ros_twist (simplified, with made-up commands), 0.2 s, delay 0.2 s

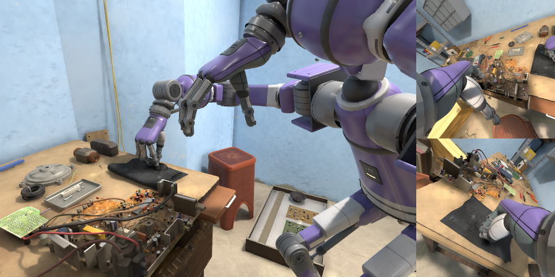R 594 -256 26, -2 -2 -100, 70 71 -3, 0, tips 16 38 125, 22 48 125, 4 47 125, -13 47 122. L 505 43 232, 0 0 -100, -100 0 0, 96, tips 15 12 123, 21 -106 124, 4 -106 125, -13 -107 122. Camera 649 414 353, -29 -89 -35, -95 31 2

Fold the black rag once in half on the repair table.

right_twist: {linear: {x: -0.005, y: -0.001, z: -0.005}, angular: {x: 0.00, y: 0.00, z: 0.00}}
right_gripper: {position: 0.000}
right_thumb: {thumb_x: 0.000, thumb_y: 0.000, thumb_z: 0.000}
right_index: {index_x: 0.000, index_y: 0.000, index_z: 0.000}
right_middle: {middle_x: 0.000, middle_y: 0.000, middle_z: 0.000}
right_ring: {ring_x: 0.000, ring_y: 0.000, ring_z: 0.000}
left_twist: {linear: {x: 0.000, y: 0.000, z: 0.000}, angular: {x: 0.00, y: 0.00, z: 0.00}}
left_gripper: {position: 0.096}
left_thumb: {thumb_x: 0.000, thumb_y: 0.000, thumb_z: 0.000}
left_index: {index_x: 0.000, index_y: 0.000, index_z: 0.000}
left_middle: {middle_x: 0.000, middle_y: 0.000, middle_z: 0.000}
left_ring: {ring_x: 0.000, ring_y: 0.000, ring_z: 0.000}
